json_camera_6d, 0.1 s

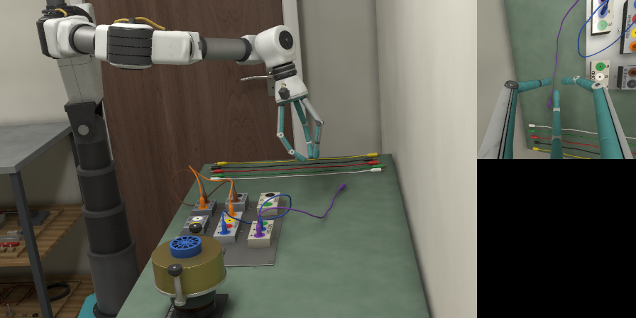R 179 -9 1630, 30 95 11, -67 13 73, 22, tips 0 -17 199, 15 9 199, -15 9 199. Base. Camera 664, -11 -94 -31
{"arm": {"position": [0.179, -0.009, 1.630], "rotation": [-0.678, 0.293, -0.674, -0.672, 0.125, 0.730], "gripper": 0.022, "thumb": [0.000, -0.017, 0.199], "index": [0.015, 0.009, 0.199], "middle": [-0.015, 0.009, 0.199]}, "base": [0.000, 0.000, 0.000]}

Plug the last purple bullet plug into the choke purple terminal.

{"arm": {"position": [0.196, -0.005, 1.655], "rotation": [-0.372, 0.330, -0.868, -0.797, 0.366, 0.481], "gripper": 0.022, "thumb": [0.000, -0.018, 0.199], "index": [0.016, 0.009, 0.199], "middle": [-0.016, 0.009, 0.199]}, "base": [0.000, 0.000, 0.000]}
